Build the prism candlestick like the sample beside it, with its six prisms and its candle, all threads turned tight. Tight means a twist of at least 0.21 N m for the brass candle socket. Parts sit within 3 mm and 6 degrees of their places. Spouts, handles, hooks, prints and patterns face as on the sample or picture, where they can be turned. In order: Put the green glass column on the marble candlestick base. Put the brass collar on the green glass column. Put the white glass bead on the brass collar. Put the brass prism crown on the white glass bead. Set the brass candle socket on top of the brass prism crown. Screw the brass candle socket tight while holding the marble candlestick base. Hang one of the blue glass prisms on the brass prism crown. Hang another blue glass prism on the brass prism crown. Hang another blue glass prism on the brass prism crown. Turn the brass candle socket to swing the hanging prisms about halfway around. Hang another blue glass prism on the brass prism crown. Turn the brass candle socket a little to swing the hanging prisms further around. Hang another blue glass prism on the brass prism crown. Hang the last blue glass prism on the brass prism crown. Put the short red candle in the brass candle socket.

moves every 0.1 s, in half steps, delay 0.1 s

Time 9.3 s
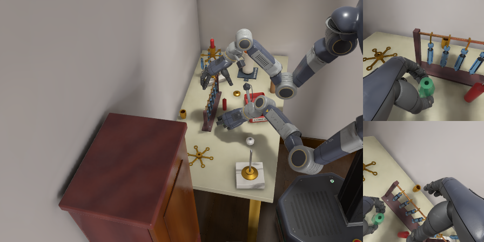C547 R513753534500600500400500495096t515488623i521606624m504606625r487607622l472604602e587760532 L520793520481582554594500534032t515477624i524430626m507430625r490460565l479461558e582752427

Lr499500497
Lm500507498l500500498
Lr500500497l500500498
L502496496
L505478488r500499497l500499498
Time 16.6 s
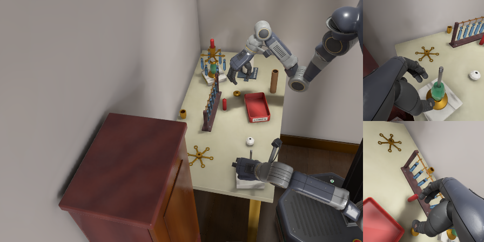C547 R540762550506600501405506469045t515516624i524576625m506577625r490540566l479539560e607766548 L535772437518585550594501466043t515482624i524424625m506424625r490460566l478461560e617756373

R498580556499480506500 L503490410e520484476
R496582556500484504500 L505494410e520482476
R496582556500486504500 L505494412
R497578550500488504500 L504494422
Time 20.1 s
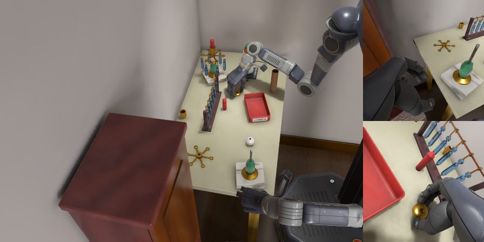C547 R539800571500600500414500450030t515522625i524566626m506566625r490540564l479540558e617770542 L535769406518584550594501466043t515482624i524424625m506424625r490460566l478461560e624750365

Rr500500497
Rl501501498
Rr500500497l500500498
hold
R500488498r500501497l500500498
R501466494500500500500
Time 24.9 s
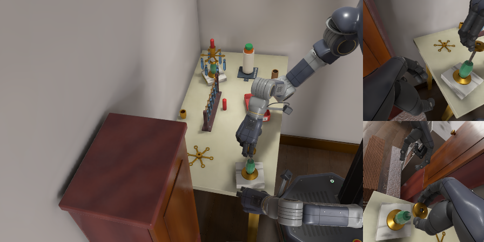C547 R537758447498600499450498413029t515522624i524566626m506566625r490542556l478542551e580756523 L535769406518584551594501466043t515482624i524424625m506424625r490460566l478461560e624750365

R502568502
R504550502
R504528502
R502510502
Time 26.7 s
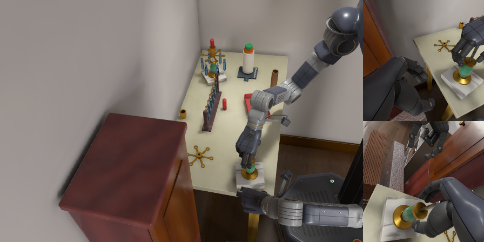C547 R537774447498600499450498414047t515516624i524578625m506578626r490540563l479540556e589762525 L535769406518584551594501466043t515482624i524424625m506424625r490460566l478461560e624750365

Rr500500502l500500502
R502494502l500500502
R502474502r500500501
R504450502
R504430502
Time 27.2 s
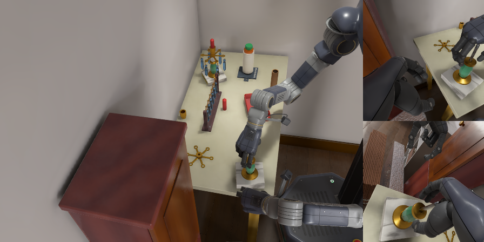C547 R537771447498600499450498414048t515515624i524578625m506578626r490540566l479539559e588761525 L535769406518584551594501466043t515482624i524424625m506424625r490460566l478461560e624750365

R499420508498500498500
R489430531492500495500
R478454556489502493500
R480502576489502489500
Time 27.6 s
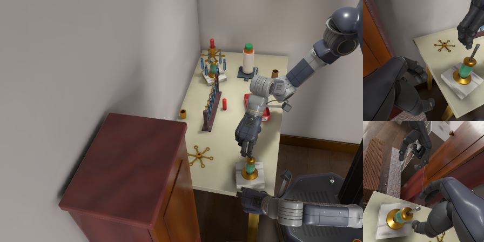C547 R537757449499600497450497413048t515515624i524578625m506578626r490540566l479539559e580756524 L535769406518584551594501466043t515482624i524424625m506424625r490460566l478461560e624750365

R492546586491500487500
R502568583493498485500
R510572577495496485500
R515574574497496488500
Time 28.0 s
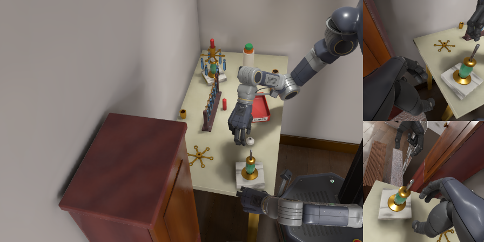C547 R534763467509599489449495414048t515515624i524578625m506578626r490540566l479539559e589761531 L535769406518584550594501466043t515482624i524424625m506424625r490460566l478461560e624750365

R517576574497498486500
R519576574498498484500
R519574572496498483500
R516562560493500485500
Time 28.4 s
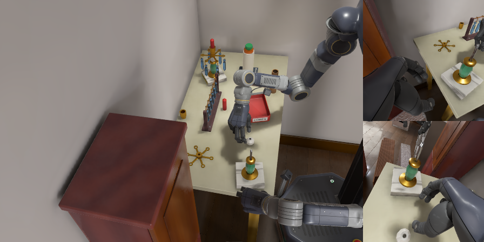C547 R537777481519597487450498413048t515515624i524578625m506578626r490540566l479539559e602767535 L535769406518584551594501466043t515482624i524424625m506424625r490460566l478461560e624750365

R514548546495502487500
R508526525
R503506508500500498500
hold
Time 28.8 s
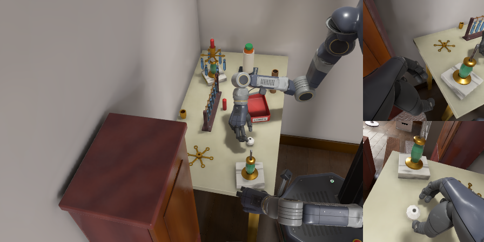C547 R541790493529594483450499413048t515515624i524578625m506578626r490540566l479539559e608769535 L535769406518584550594501466043t515482624i524424625m506424625r490460566l478461560e624750365

hold
R504512496
R509526495
R511530495
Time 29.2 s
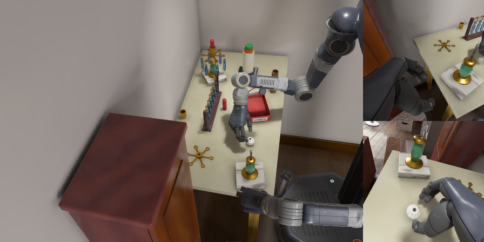C547 R541791493529594483450500413048t515515624i524578625m506578626r490540566l479539559e608769535 L535769406518584550594501466043t515482624i524424625m506424625r490460566l478461560e624750365

R511526495
R508520497
R506514499
R504508500
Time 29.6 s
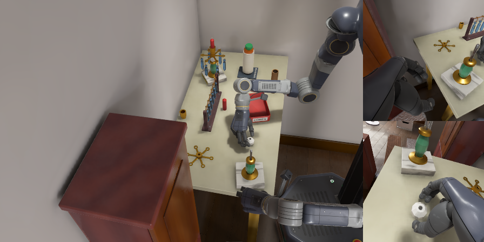C547 R543797492529594483450500413048t515515624i524578625m506578626r490540566l479539559e611770533 L535769406518584550594501466043t515482624i524424625m506424625r490460566l478461560e624750365

hold
hold
R502498500
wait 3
R502500500
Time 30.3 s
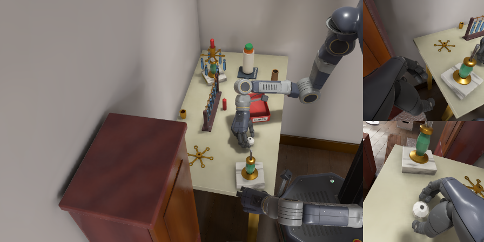C547 R543798492529594483450500413048t515515624i524578625m506578626r490540566l479539559e612771533 L535769406518584551594501466043t515482624i524424625m506424625r490460566l478461560e624750365

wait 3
Rt500505500i500495500m500494500
hold
Rt500505500i500495500m500494500
Rt500504500i500495500m500494500
Rt500504500i500495500m500494500
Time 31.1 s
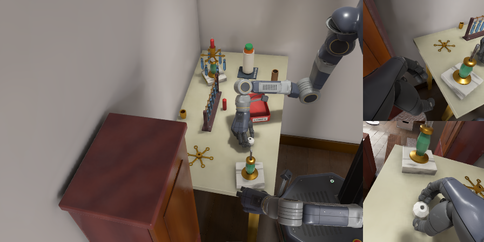C547 R543799491529594483450500413038t515520624i524573625m506572626r490540566l479539559e612771533 L535769406518584551594501466043t515482624i524424625m506424625r490460566l478461560e624750365

Rt500504500i500495500m500494500
Rt500499500i500495500m500499500
Ri500497500
Rt500506499i499499500m500497499
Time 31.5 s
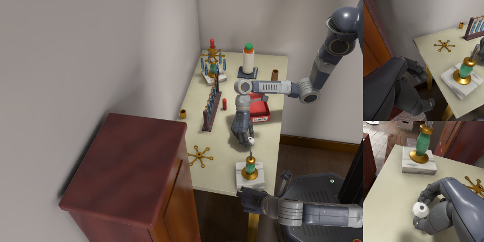C547 R543799491529594483450500413031t515521625i524568626m506568626r490540566l479539559e612771533 L535769406518584551594501466043t515482624i524424625m506424625r490460566l478461560e624750365

Rt501512498i499498499m500494498r500500497l500500498
Rt501509498i499499499m500496498
Rt501508499i500497499r500500497l501500497
Ri500496499m500495498r500500497
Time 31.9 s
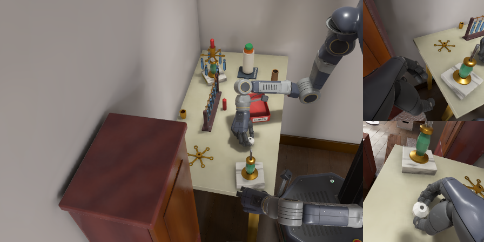C547 R543799491529594483450500413030t515523624i524568626m506567626r490540564l478539558e612771533 L535769406518584551594501466043t515482624i524424625m506424625r490460566l478461560e624750365

Rt500508499r500500497l501501498
Rt500509498r500500497l500501498
Rr500500497l500500498
Rl500500498
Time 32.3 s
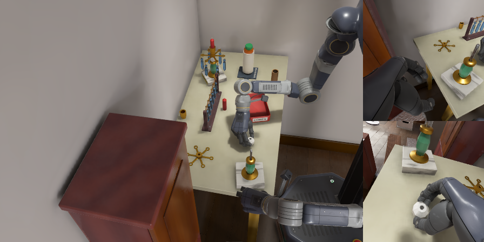C547 R543799491529594483450500413029t515523624i524567625m506567625r490540560l479540555e612771533 L535769406518584550594501466043t515482624i524424625m506424625r490460566l478461560e624750365

R500486500i499496499r500501498l500501498
R498462500t500510498l500501498
R495440487r499501498
R491424465r499501499l500501499e456484514
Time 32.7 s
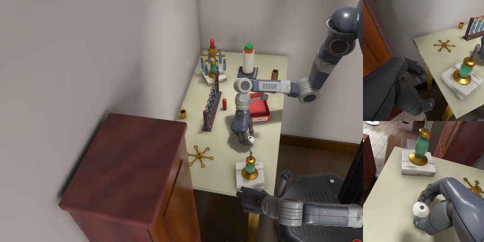C547 R543795491529594483450500413029t515523624i524567625m506567625r490541558l479541552e611770533 L535769406518584550594501466043t515482624i524424625m506424625r490460566l478461560e624750365

R491416447500500498500t501511498i499495499m500494498l500501499
R492416441r500502499
R492418435
R493420433
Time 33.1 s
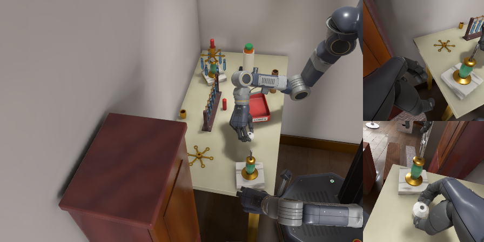C547 R541777481530594483450501413029t515523624i524567625m507567625r490542556l478542551e600766535 L535769406518584550594501466043t515482624i524424625m506424625r490460566l478461560e624750365

R493422433
R493422431
R493426427
R494434423
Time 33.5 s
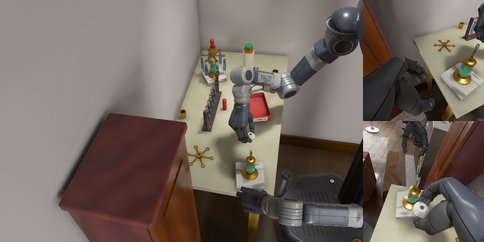C547 R539760465530594484450501413029t515523624i523567625m507567625r490543556l478542551e585759531 L535769406518584550594501466043t515482624i524424625m506424625r490460566l478461560e624750365

R495458429500500502500
R498490443
R500508464
hold
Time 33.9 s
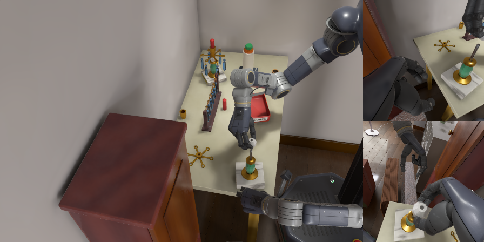C547 R537751449530594484450501413029t515523624i523567625m507567625r490543556l478542551e576751524 L535769406518584551594501466043t515482624i524424625m506424625r490460566l478461560e624750365

R502500500500500500500
hold
hold
R502502504
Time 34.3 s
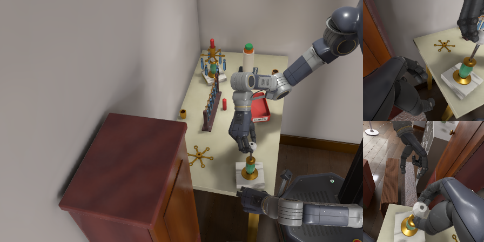C547 R537752447530594484450501413029t515523624i523567625m507567625r490543556l478542551e575751523 L535769406518584550594501466043t515482624i524424625m506424625r490460566l478461560e624750365

R501506506498500502500
R502510504
R502514504
R502528502
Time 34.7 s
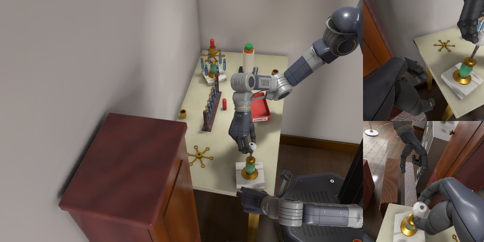C547 R537753448529594483450500413029t515523624i523567625m507567625r490543556l478542551e577752523 L535769406518584551594501466043t515482624i524424625m506424625r490460566l478461560e624750365

R502542502
R504550502
R504552502
R502540502
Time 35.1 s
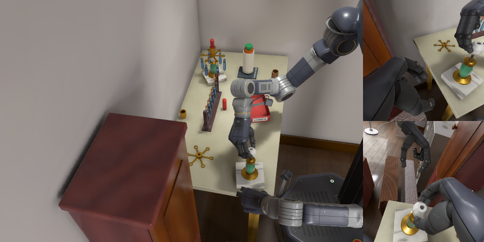C547 R537762448529594483450500413029t515523624i523567625m507567625r490543556l478542551e581756524 L535769406518584551594501466043t515482624i524424625m506424625r490460566l478461560e624750365

R502522502
R502508502
hold
hold
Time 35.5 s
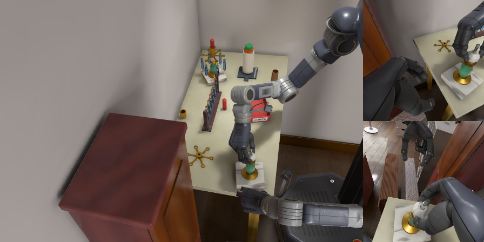C547 R537768448529594483450500413029t515523624i523567625m507567625r490543556l478542551e584758524 L535769406518584551594501466043t515482624i524424625m506424625r490460566l478461560e624750365

Rt500506499i500497499m500497499
Rt499500500i500499500m500499500
Rt500498500i500502500m500502500
Rt500497500i500503500m500503500
Rt500497500i500504500m500504500
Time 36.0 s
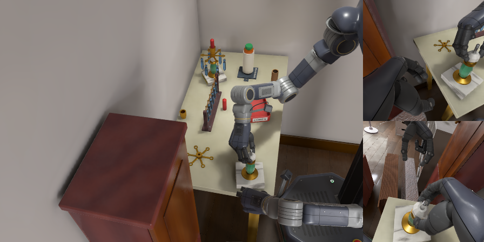C547 R537768448529594483450500413032t515521624i524568625m507568625r490543556l478542551e584758524 L535769406518584551594501466043t515482624i524424625m506424625r490460566l478461560e624750365

Rt500496500i500506500m500506500r500499502l500499501
Rt500499500m500505500r500497503l501498505
Rr500499505l500499503
Rr500499503l501499505
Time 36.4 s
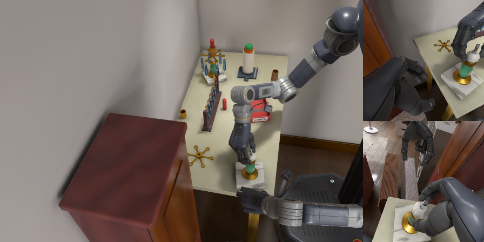C547 R537768448529594483450500413040t515518624i524573625m507573625r490542557l478541552e584758524 L535769406518584551594501466043t515482624i524424625m506424625r490460566l478461560e624750365

Rr500500502l500499504
Rr500500502
Rr500500502l500499502
R498488504r500500502
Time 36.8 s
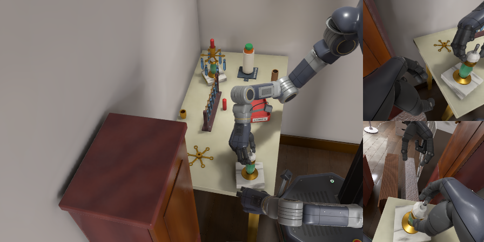C547 R537768448529594483450500413041t515519624i524575625m507575625r490541562l478539558e584758524 L535769406518584551594501466043t515482624i524424625m506424625r490460566l478461560e624750365

R493468507r500500502l501500501
R483450512500502502500r500500502
R472440517502504502500r500500502
R461462526504512504500e471474511
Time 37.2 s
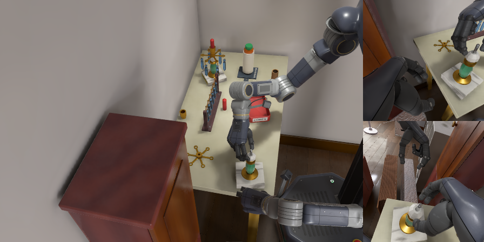C547 R535762449528594483450500414041t515519624i524575625m507575625r490541564l479539559e580756524 L535769406518584551594501466043t515482624i524424625m506424625r490460566l478461560e624750365

R450506535505524509500
R444538541507530511500
R442548540507530511500
R442550538509530511500
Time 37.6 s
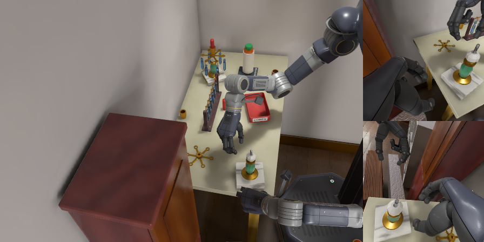C547 R523762456521596483437500422041t515519624i524575625m507575625r490541565l479539559e578754527 L535769406518584551594501466043t515482624i524424625m506424625r490460566l478461560e624750365

R442550538511532509500
R442550538511532509500
R444548537511530509500
R444548537511530509500
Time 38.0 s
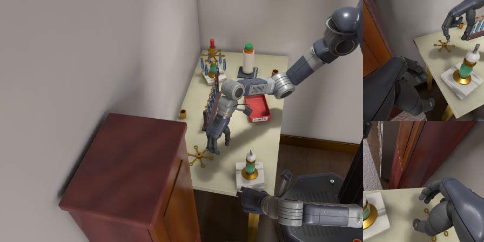C547 R509773464511599487420501440041t515519624i524575625m507575625r490541565l479539559e581756528 L535769406518584551594501466043t515482624i524424625m506424625r490460566l478461560e624750365

R442548536511532509500
R442548536511530507500
R444546535511530507500
R453538530510526505500
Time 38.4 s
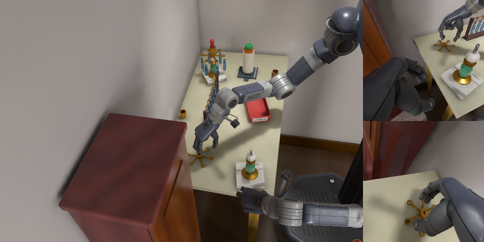C547 R497783472504600493409501458041t515519624i524575625m507575625r490541565l479539559e581756527 L535769406518584550594501466043t515482624i524424625m506424625r490460566l478461560e624750365

R468528521508518503500
R481514514506510503500
R493504505502504502500
hold
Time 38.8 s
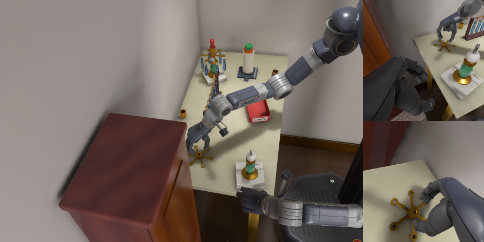C547 R487791478501600500403501474041t515519624i524575625m507575625r490541565l479539559e578754526 L535769406518584551594501466043t515482624i524424625m506424625r490460566l478461560e624750365

hold
hold
R502520502
R502540502
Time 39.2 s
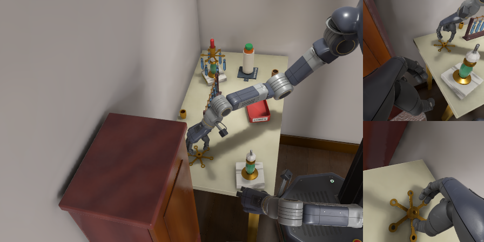C547 R487791478500600500403500474041t515519624i524575625m507575625r490541565l479539559e578754525 L535769406518584551594501466043t515482624i524424625m506424625r490460566l478461560e624750365

R504538502
R502524502
R502512502
hold
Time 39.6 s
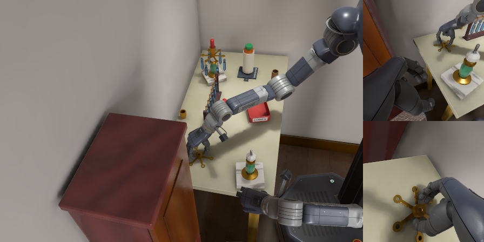C547 R487799478500600500403500474041t515519624i524575625m507575625r490541565l479539559e580755525 L535769406518584551594501466043t515482624i524424625m506424625r490460566l478461560e624750365

hold
hold
Rt500505500i500495500m500495500
hold
Rt500505500i500495500m500495500
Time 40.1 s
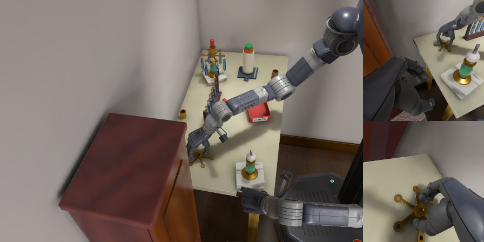C547 R487800478500600500403500474036t515521624i524572625m507572625r490541565l479539559e580755525 L535769406518584551594501466043t515482624i524424625m506424625r490460566l478461560e624750365

Rt500504500i500495500m500495500
Rt500504500i500495500m500495500
Rt500504500i500495500m500495500
Rt500504500i500495500m500495500
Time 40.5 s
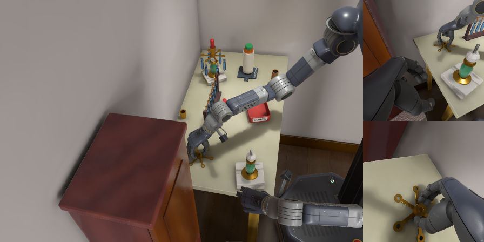C547 R487800478500600500403500474025t515526624i524566625m507566625r490541565l479539559e580755525 L535769406518584551594501466043t515482624i524424625m506424625r490460566l478461560e624750365

Rt500499500i500495500m500499500
Rt500503499i500499499m500498499
Rt501510498i499498499m499496498r500500499l500500499
Rt501513497i499498499r500500497l500500497
Ri499496499m500496498l501500497
